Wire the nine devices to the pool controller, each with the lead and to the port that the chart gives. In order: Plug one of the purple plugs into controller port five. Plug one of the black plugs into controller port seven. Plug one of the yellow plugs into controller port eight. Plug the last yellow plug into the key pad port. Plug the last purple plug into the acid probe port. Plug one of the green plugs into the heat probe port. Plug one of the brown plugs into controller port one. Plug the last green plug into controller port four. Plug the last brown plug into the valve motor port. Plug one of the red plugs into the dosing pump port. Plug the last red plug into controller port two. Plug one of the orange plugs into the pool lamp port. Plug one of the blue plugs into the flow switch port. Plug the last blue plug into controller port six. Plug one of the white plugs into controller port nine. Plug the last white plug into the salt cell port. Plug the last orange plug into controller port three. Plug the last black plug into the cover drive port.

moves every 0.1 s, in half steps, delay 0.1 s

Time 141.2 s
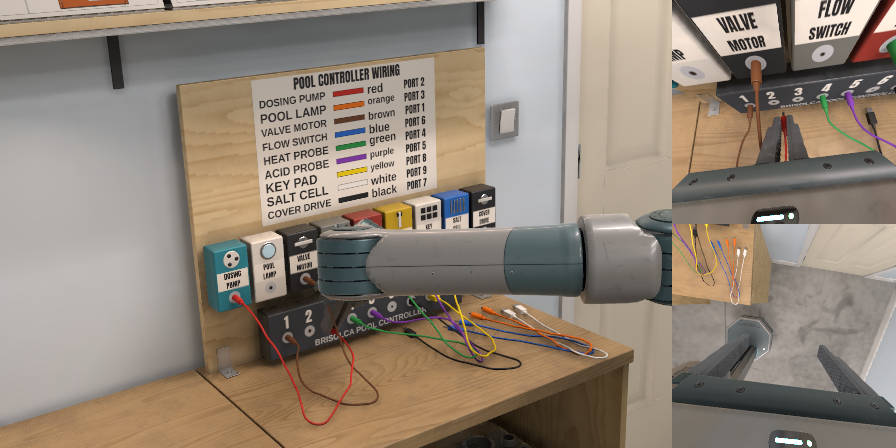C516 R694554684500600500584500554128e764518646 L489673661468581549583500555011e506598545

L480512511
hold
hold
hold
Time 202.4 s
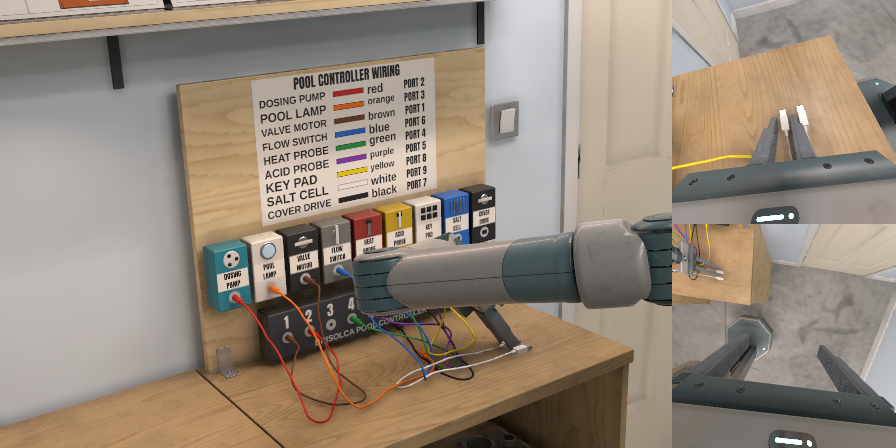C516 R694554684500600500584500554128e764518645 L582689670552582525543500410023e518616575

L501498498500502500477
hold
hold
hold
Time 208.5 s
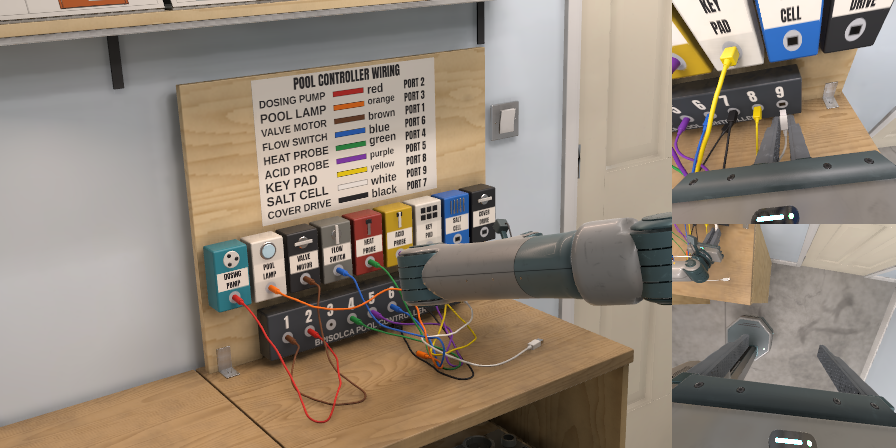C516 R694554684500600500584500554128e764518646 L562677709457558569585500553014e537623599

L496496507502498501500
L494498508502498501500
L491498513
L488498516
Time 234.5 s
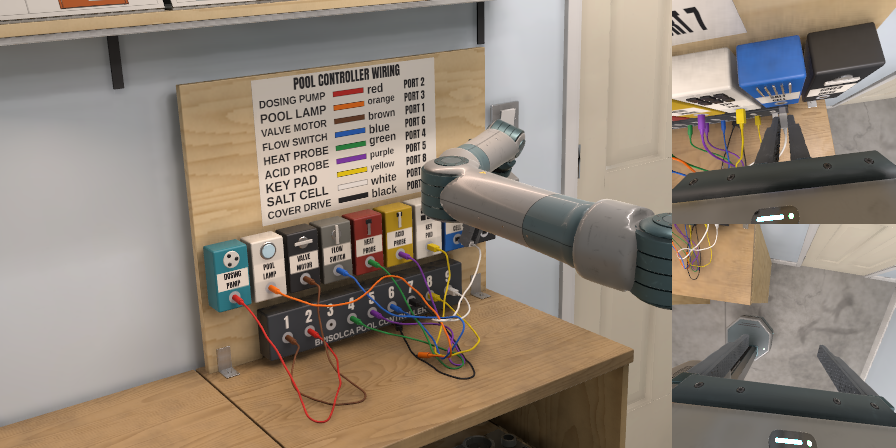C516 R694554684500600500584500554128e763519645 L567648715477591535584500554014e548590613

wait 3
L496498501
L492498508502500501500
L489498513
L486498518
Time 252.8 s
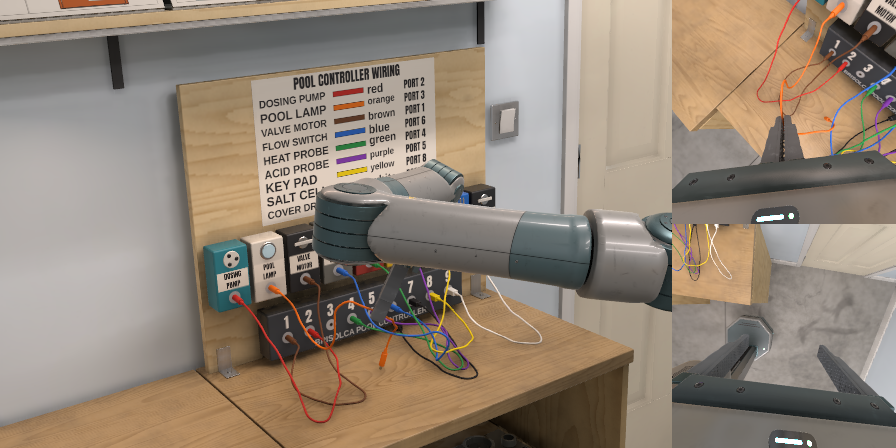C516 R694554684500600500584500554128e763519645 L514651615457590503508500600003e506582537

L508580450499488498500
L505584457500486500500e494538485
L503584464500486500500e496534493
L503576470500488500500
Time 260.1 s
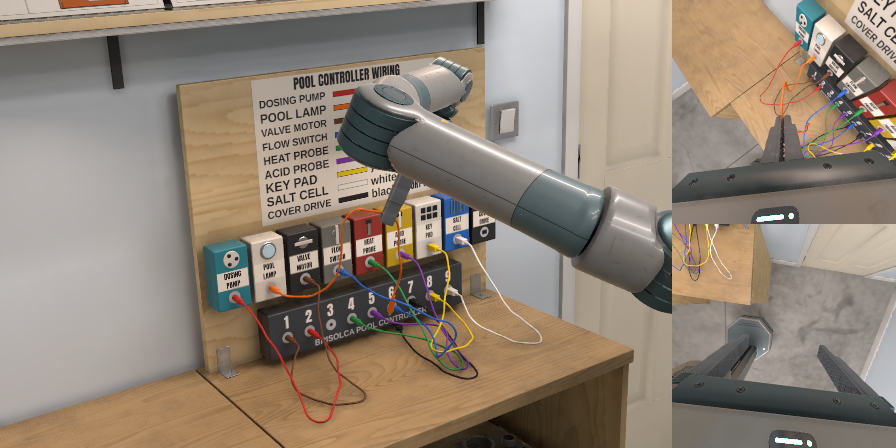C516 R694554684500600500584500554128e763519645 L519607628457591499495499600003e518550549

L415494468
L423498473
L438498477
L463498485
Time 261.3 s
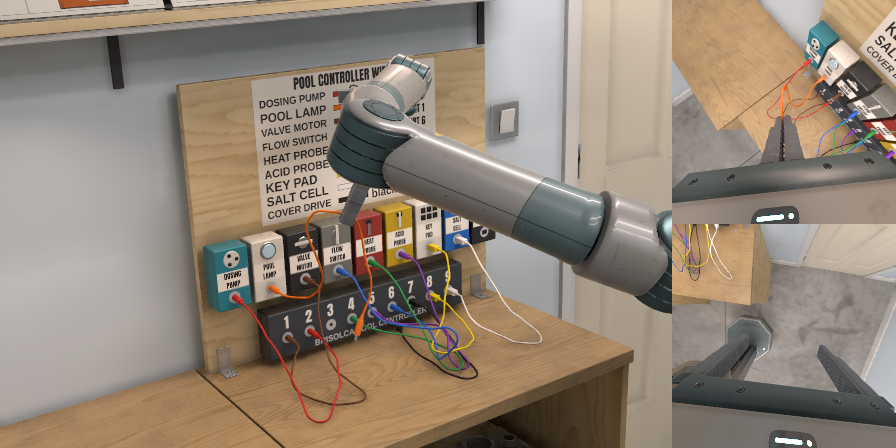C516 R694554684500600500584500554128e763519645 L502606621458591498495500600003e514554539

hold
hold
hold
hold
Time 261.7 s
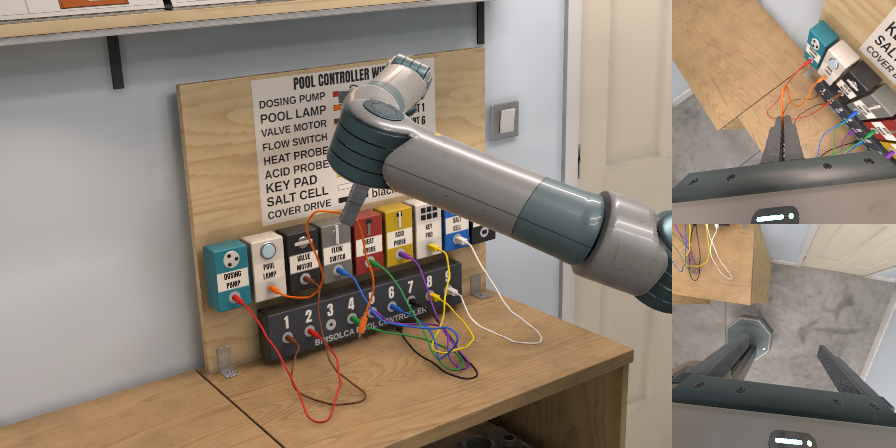C516 R694554684500600500584500554128e763519645 L502606621458591498495500600003e514554539

hold
hold
hold
hold
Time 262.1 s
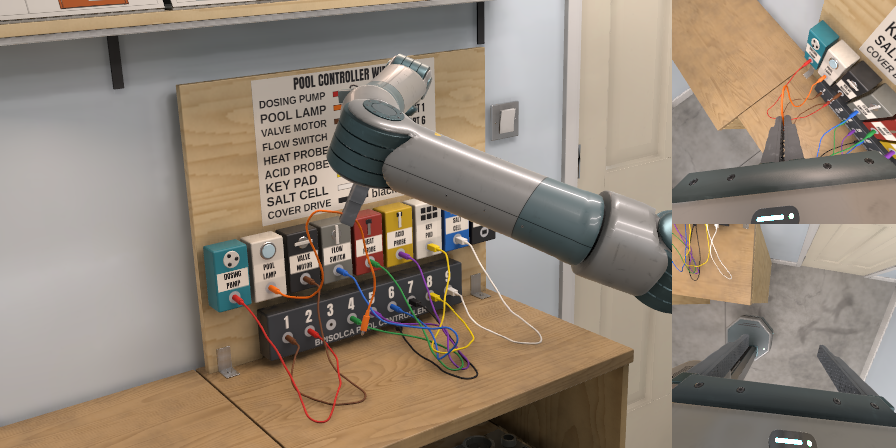C516 R694554684500600500584500554128e763519645 L502606621458591498495500600003e514554539

hold
hold
hold
hold
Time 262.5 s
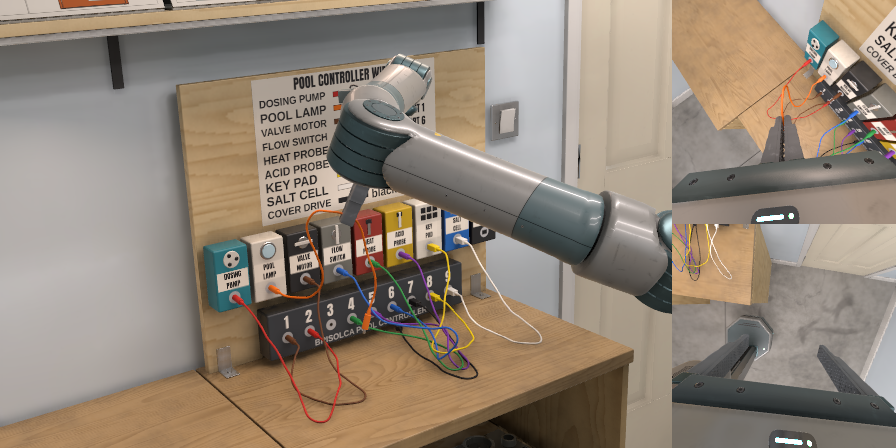C516 R694554684500600500584500554128e763519645 L502606621458591498495500600003e514554539

hold
hold
hold
hold
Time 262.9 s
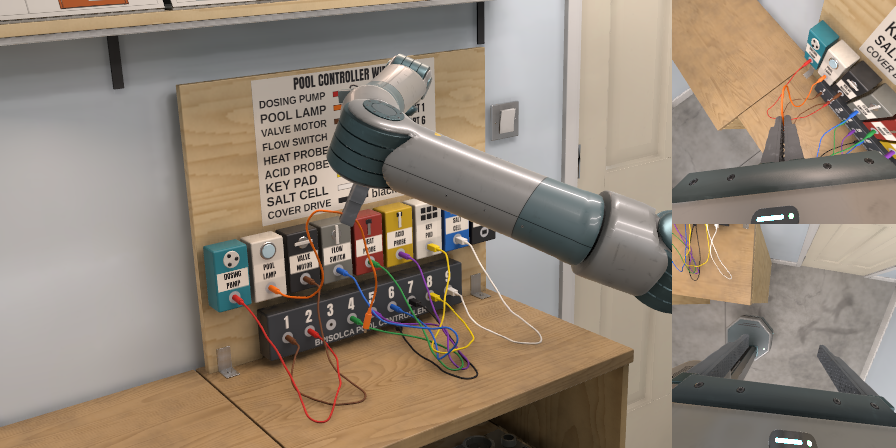C516 R694554684500600500584500554128e763519645 L502606621458591498495500600003e514554539

hold
hold
hold
hold
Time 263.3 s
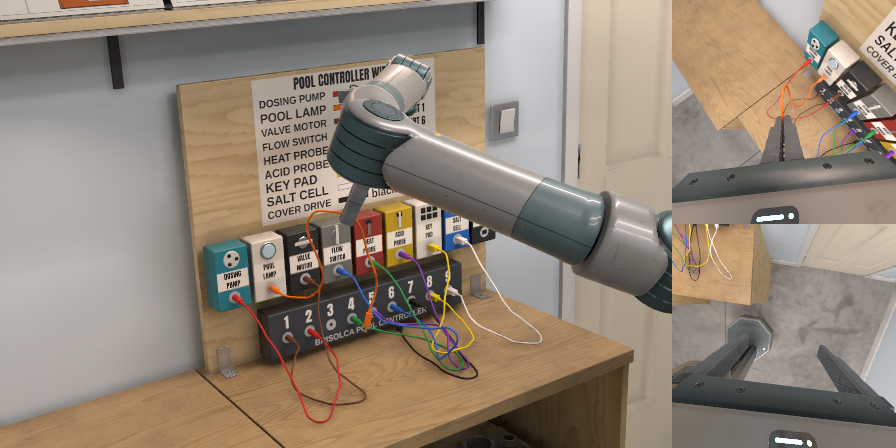C516 R694554684500600500584500554128e763519645 L502606621458591498495500600003e514554539

hold
L501512510e503498512
L500528523
L498550540
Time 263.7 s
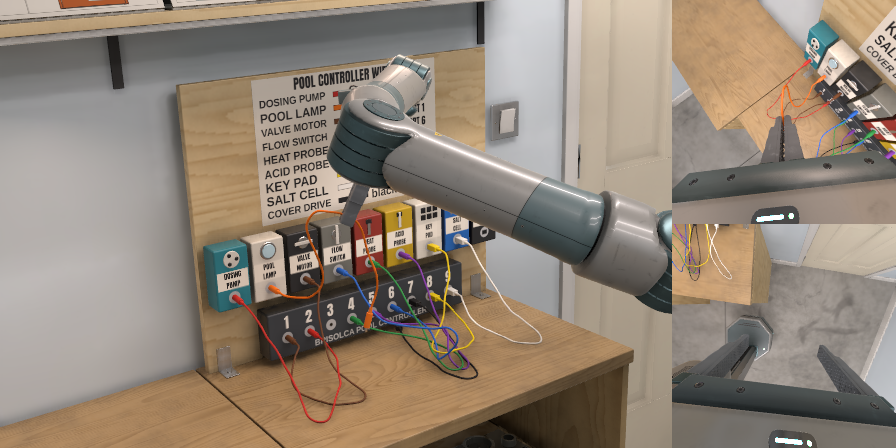C516 R694554684500600500584500554128e763519645 L502607622458591498495500600003e514554541

L496568555500502500500
L493578562
L494584564
L495582553e500534556
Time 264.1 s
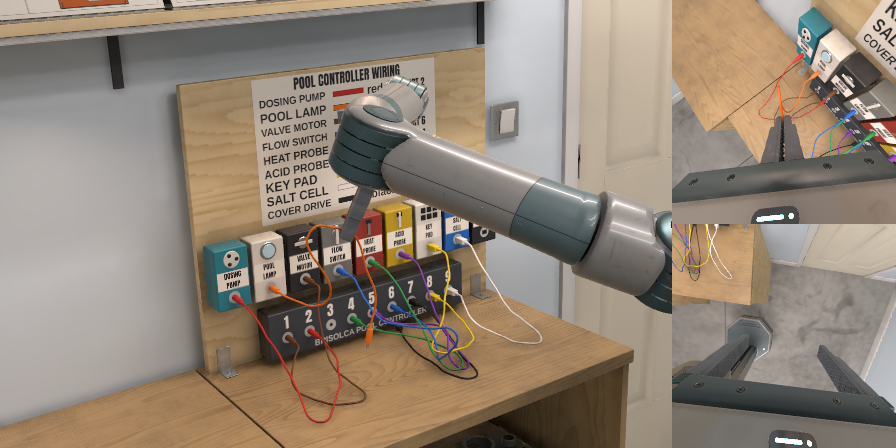C516 R694554684500600500584500554128e763519645 L501619632458591498495500600003e514558549

L498582540e499532544
L501578518
L504574501
L511568479
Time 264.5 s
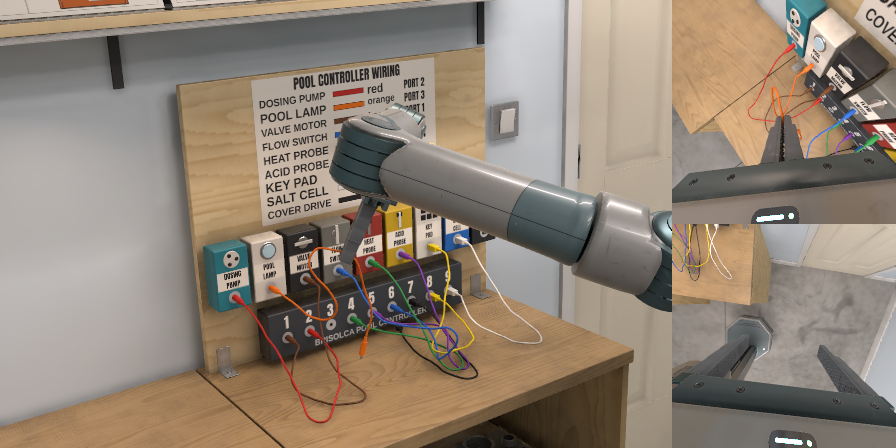C516 R694554684500600500584500554128e763519645 L501632637458591498495500600003e513563554

L517560461500498500500
L523550444499496498500
L526544433
L529540428499496498500e487514456
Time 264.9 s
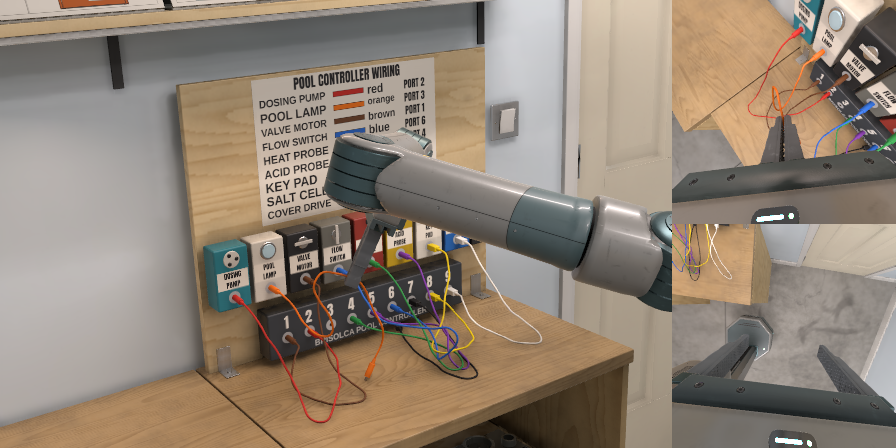C516 R694554684500600500584500554128e763519645 L503640631458591498495500600003e511567551

L528542427500496500500
L529546428500494500500
L527554429500492500500
L524562432499492498500
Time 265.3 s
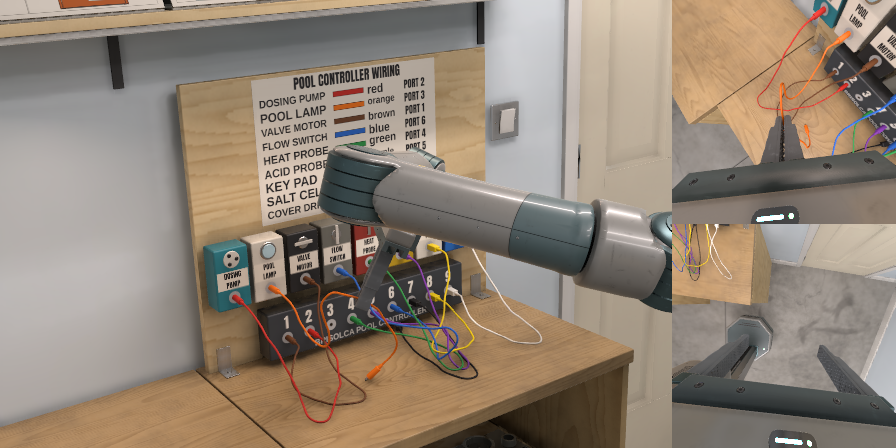C516 R694554684500600500584500554128e763519645 L508648619458590497492499600003e509571542

L520568435499490498500
L519570437499490498500
L519574439500490500500
L515576447500490500500e492536484
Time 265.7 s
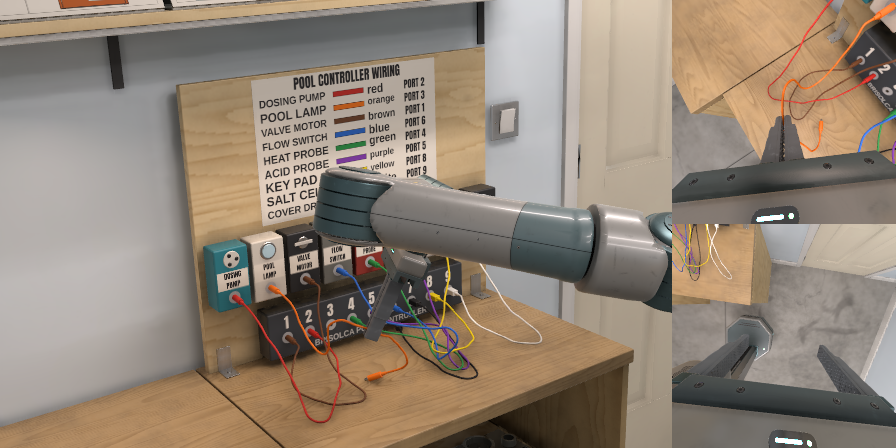C516 R694554684500600500584500554128e763519645 L511658610458591495487500599003e507575538

L513578455500490500500e495532495
L509578463500490500500
L506576467500490500500
L504566474500492500500
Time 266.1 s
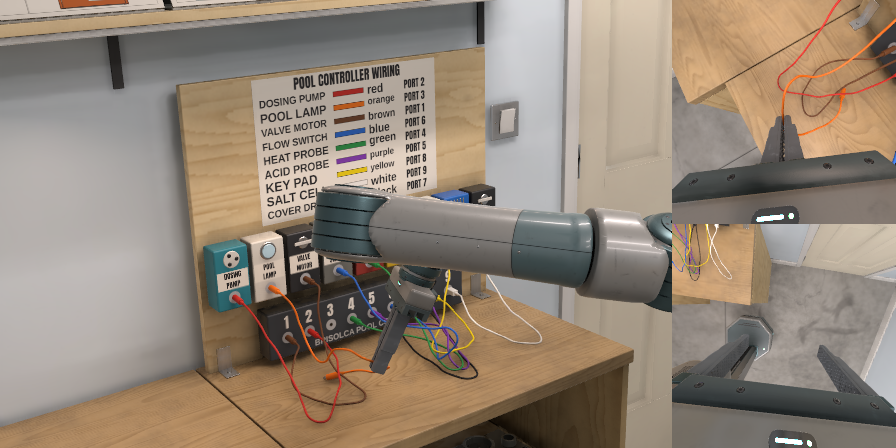C516 R694554684500600500584500554128e763519645 L512671603458591492481500598003e506581536

L505554478500494500527
L503534487
hold
hold
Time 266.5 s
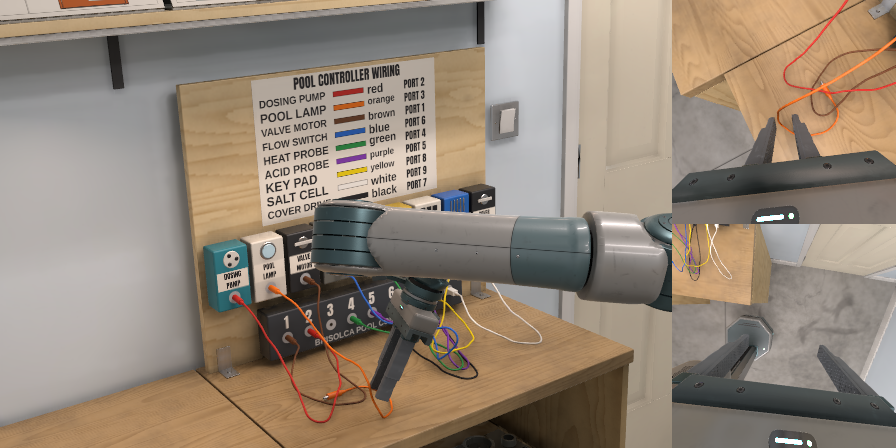C516 R694554684500600500584500554128e763519645 L513679600459591491478500598030e505586536

L501500498
hold
L501496498
L505484497500504500500
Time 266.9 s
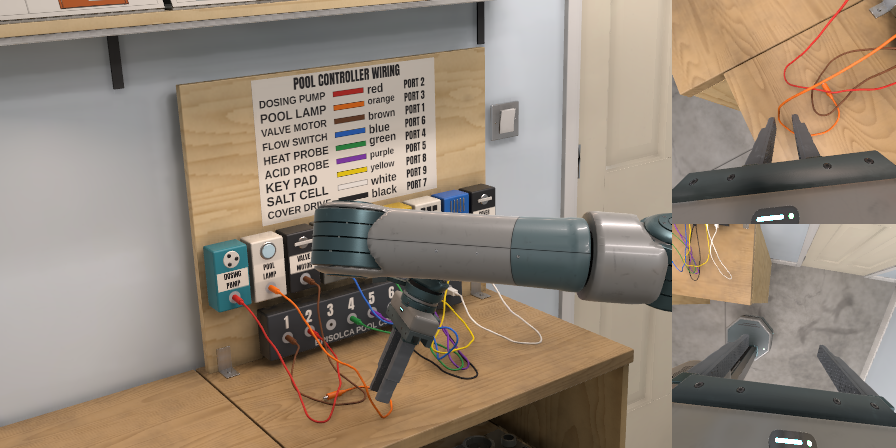C516 R694554684500600500584500554128e763519645 L513679600459591491478500598030e505586536

L510468497500510500500
L514446496500518500500
L517428495500526500500e503464470
L519416493500528500500
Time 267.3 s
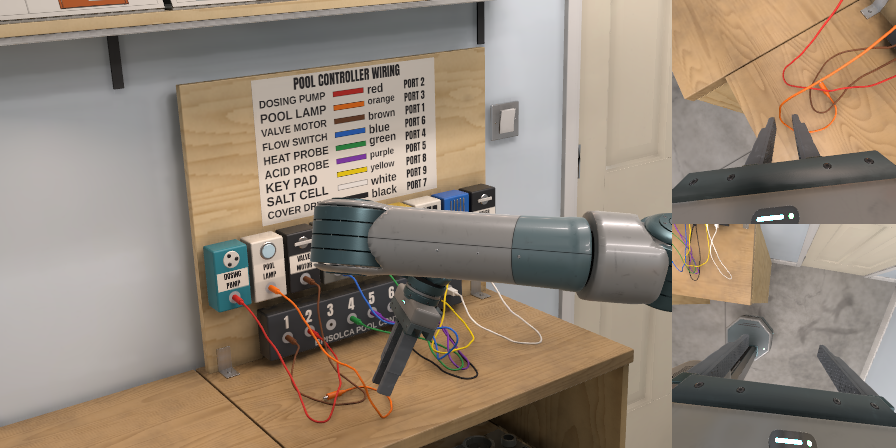C516 R694554684500600500584500554128e763519645 L514673600458591494486500599030e505583533

L521416493500530500500
L519424493500526500500
L515438494500522500500
L512460497
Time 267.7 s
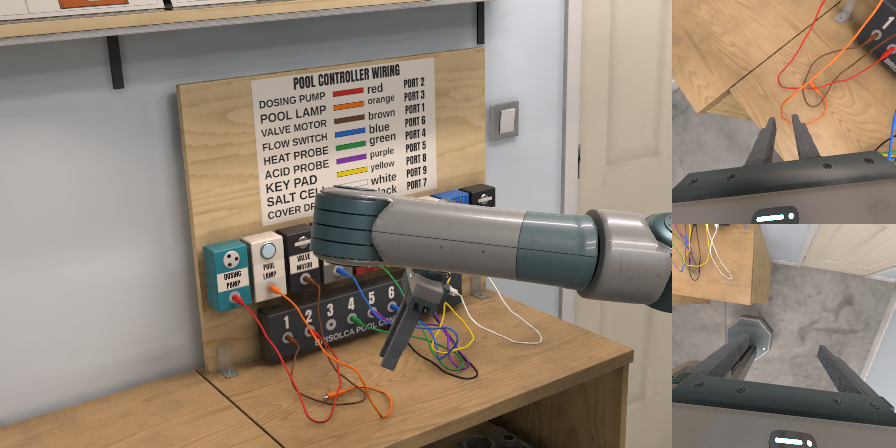C516 R694554684500600500584500554128e763519645 L517661599458591501501500600030e506578527

hold
hold
hold
hold
hold
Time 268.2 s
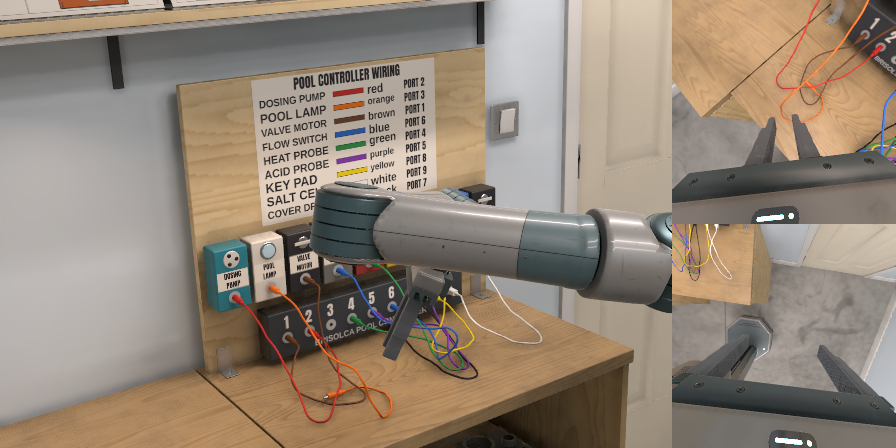C516 R694554684500600500584500554128e763519645 L518658599458591502504500600030e506577526

L496502516499494498500
L491508535500484494496
L483516562499474490500e505494573
L478522584501466487500e507496591
L476524597502460485500e510502601
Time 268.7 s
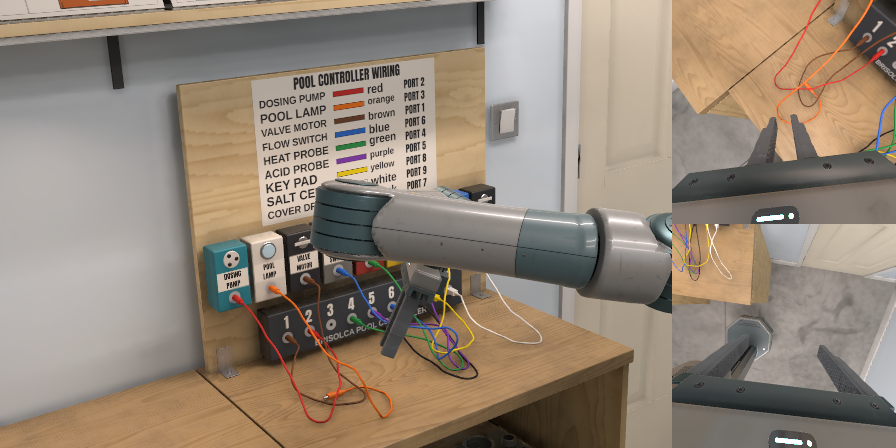C516 R694554684500600500584500554128e763519645 L517659603460592499497500600026e506577531

L475524602504458484500e514506602
L474528600505458486500
L475536593505460486500
L479550578505466488500
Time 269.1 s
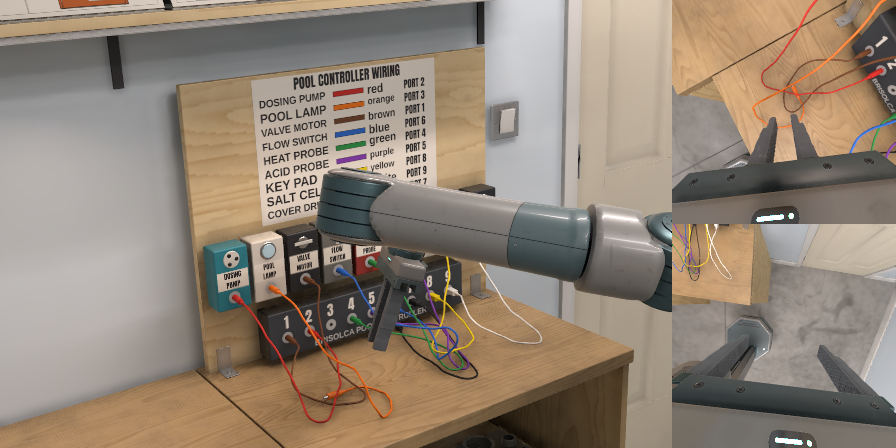C516 R694554684500600500584500554128e763519645 L512664621470595491472501596026e509578550

L484562558506472490500
L489572536506480492500
L491574521507484494500
L492568510505490495500e500540516
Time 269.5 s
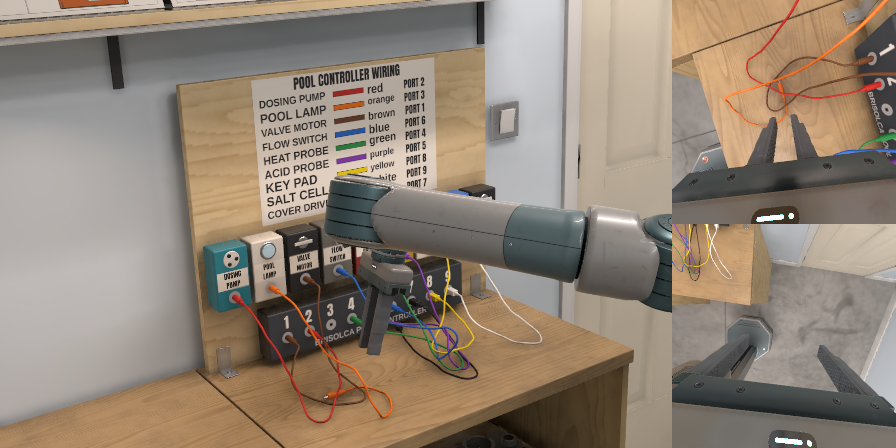C516 R694554684500600500584500554128e763519645 L509674630477597488458501591026e510585558

L495554505503492495500e502528514
L497534503
L500518500502498499500
L500506500
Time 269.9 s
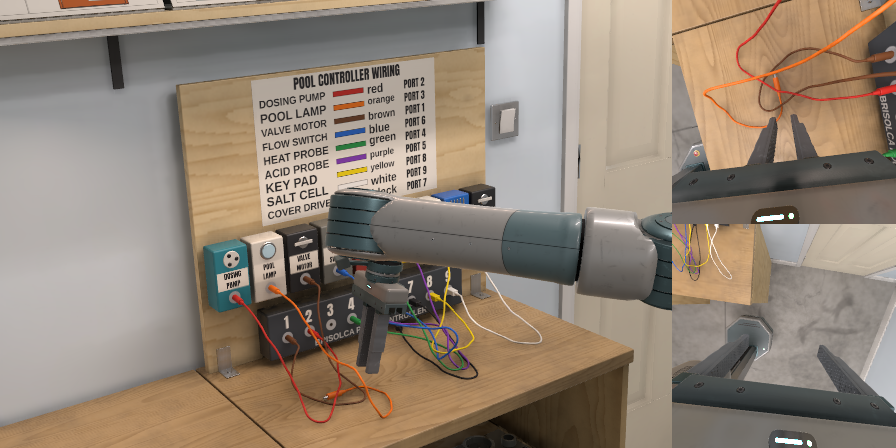C516 R694554684500600500584500554128e763519645 L508682631480597489454501589026e510588559

hold
hold
L499506498
L499516496501500498500
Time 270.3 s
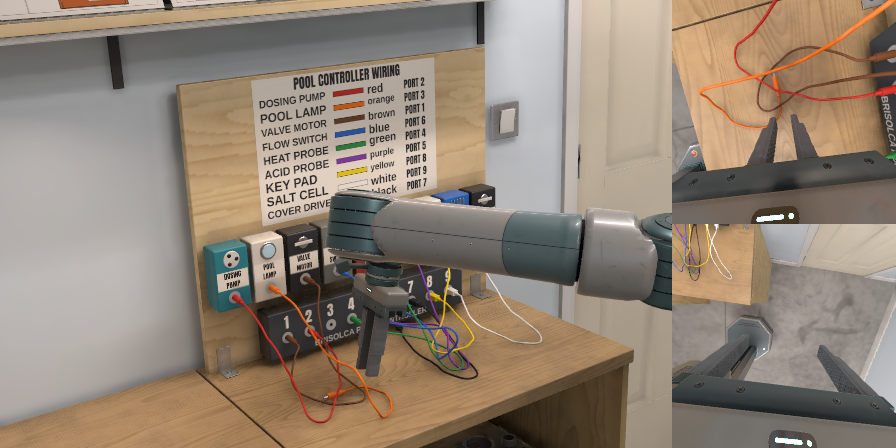C516 R694554684500600500584500554128e763519645 L508684632480597490454500589026e510589559

L492526494
L484530488
L473524482
L463514477499500504500
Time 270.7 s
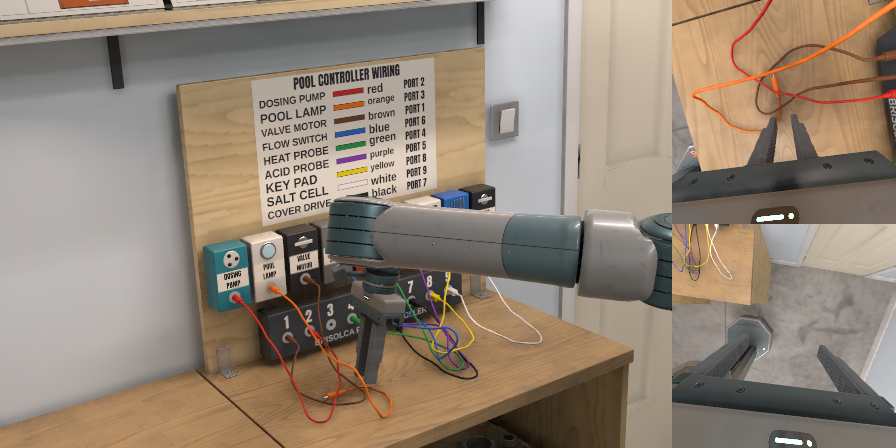C516 R694554684500600500584500554128e763519645 L506688630481598490454500589026e509591558

L456508472496500509500
L453504469492500517500
L451502469488500524500
L451498469485500531500e508490523
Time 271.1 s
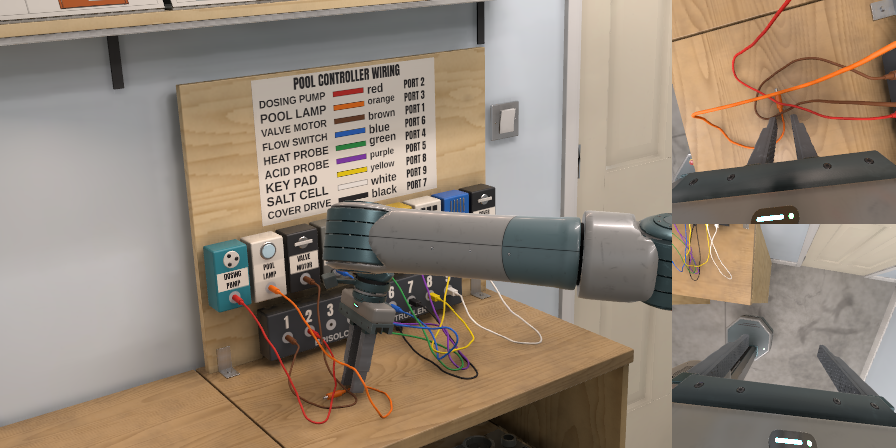C516 R694554684500600500584500554128e763519645 L499689626475596487454500589026e509592557

L458496474485500531500
L467496477488500526500
L479496485
L489496490
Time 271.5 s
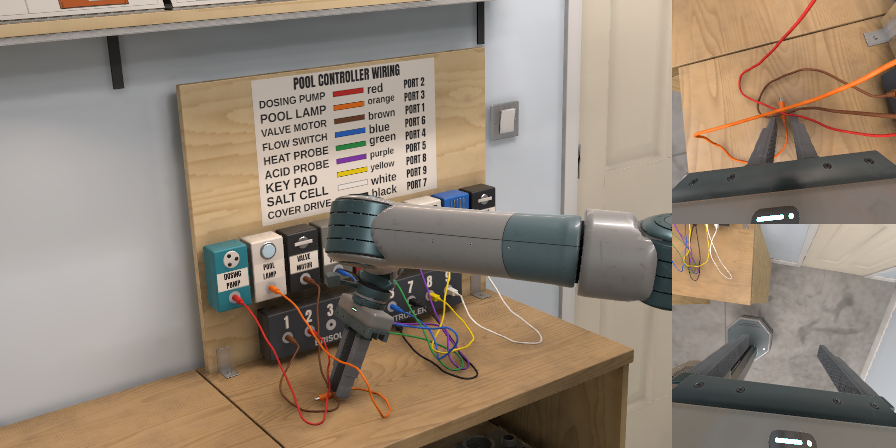C516 R694554684500600500584500554128e763519645 L493689623462590480454500589026e509591559

hold
L499498496499500502500
L499498498
hold
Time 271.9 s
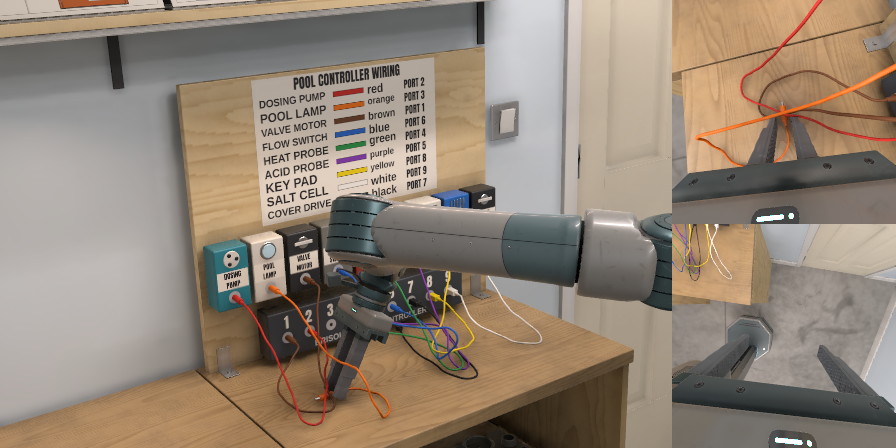C516 R694554684500600500584500554128e763519645 L492689622460589479454500589026e510591560

hold
L486498493
L472498489
L470498487
